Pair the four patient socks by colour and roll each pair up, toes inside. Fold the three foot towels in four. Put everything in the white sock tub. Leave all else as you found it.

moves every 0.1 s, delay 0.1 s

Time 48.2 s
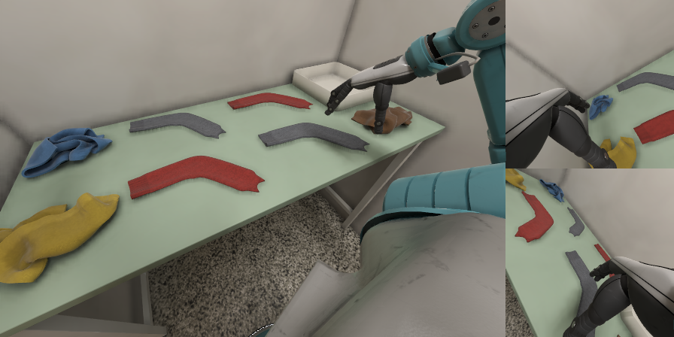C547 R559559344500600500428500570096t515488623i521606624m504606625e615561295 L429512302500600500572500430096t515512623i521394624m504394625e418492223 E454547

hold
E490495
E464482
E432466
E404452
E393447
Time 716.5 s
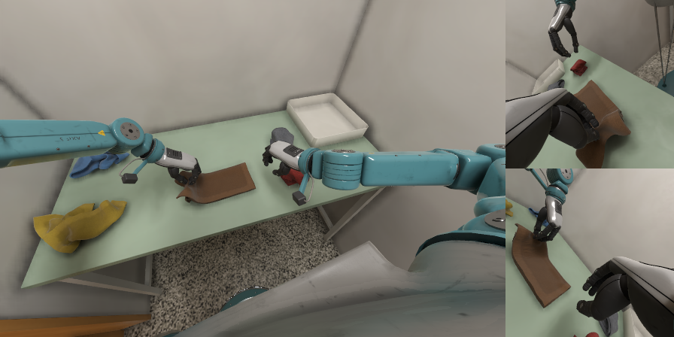C552 R515605336479594528443466575020t515530624i521564626m504565625e612563299 L450620333493600497405493468002t511465624i520449624m504447625e405532275 E478552

Li500517492
hold
Lm501512494
hold
Lm501512494
hold
Lt507466485
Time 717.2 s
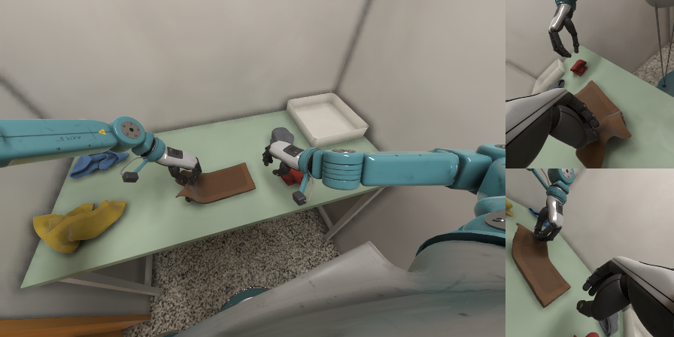C552 R515604336479594528443466575020t515530624i521564626m504565625e612563299 L450619333493600497405493468002t512465624i521450624m505447626e405532275 E478552

hold
L498502499m500513494
L496504499501500499500i498518491
L494507498501500498500t507466484
L493508498502500497500m499513493
L492510497502499497500
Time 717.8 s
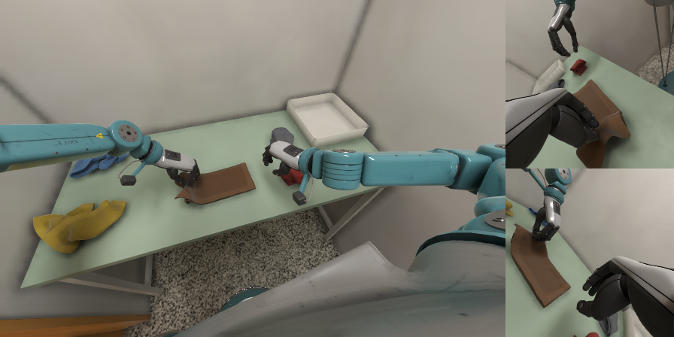C552 R515604336479594528443466575020t515530624i521564626m504565625e612563299 L448621333495600498405495468002t512465625i521450624m506447626e403534274 E478552

L492511497501499497500
L492511497501500498500
L491512497501500498500
L491512497
L492512497
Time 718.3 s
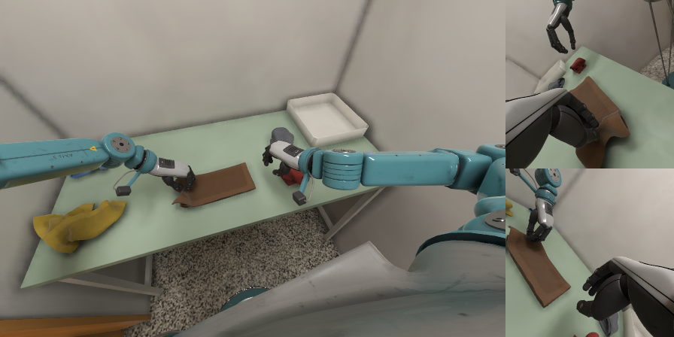C552 R515604336479594528443466575020t515530624i521564626m504565625e612563299 L444627331500600500406500467002t512465624i521449624m505447626e399540271 E478552

L494511498
L494510499
L495508499
L497505499
L498503499
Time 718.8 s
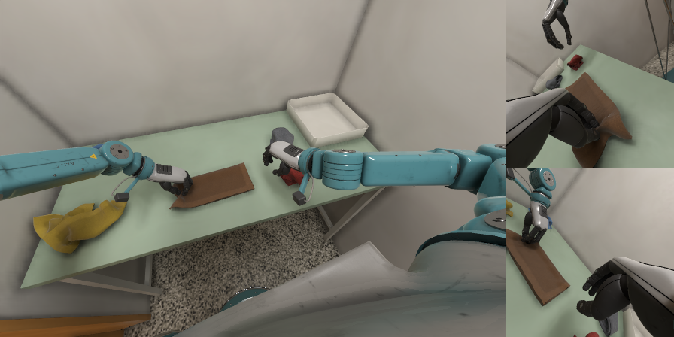C552 R515604336479594528443466575020t515530624i521564626m504565625e612563299 L441632330500600500406500467002t512465624i521449624m505447626e398544270 E478552

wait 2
L499501500
L499500500t506471488i499513494m499508495
L499499500t504494497i500493500m499492499
L499498500t503517500i500474502m499479500
L499497500t503526500i500470501m500475500
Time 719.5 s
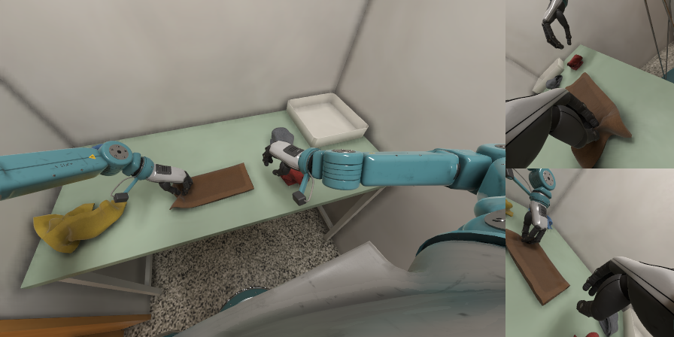C552 R515604336479594528443466575020t515530624i521564626m504565625e612563299 L441632330500600500406500467005t512464624i521445624m504443625e398544269 E478552

L500497500t502528501i500473500
L500497500t501514500i500488499m500488499
L500497500t500504500i500497500
L500497500499501500500t500499500
L500497500
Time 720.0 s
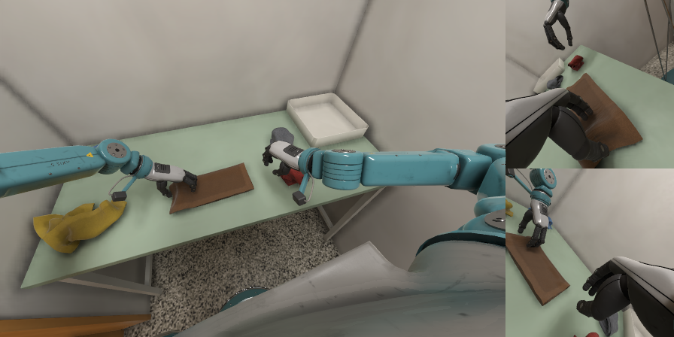C552 R515604336479594528443466575020t515530624i521564626m504565625e612563299 L441630330500600500406500467059t515491625i521416625m504417625e397543269 E478552

L501497501
L500497500
L500497500
L500497500
L500497500
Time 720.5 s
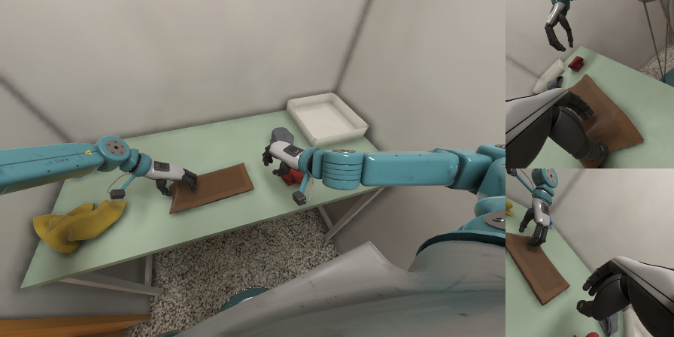C552 R515604336479594528443466575020t515530624i521564626m504565625e612563299 L441629330500600500405500468058t515490625i521416626m504417625e397542269 E478552

L499497500
L499497500
L500498500
hold
hold
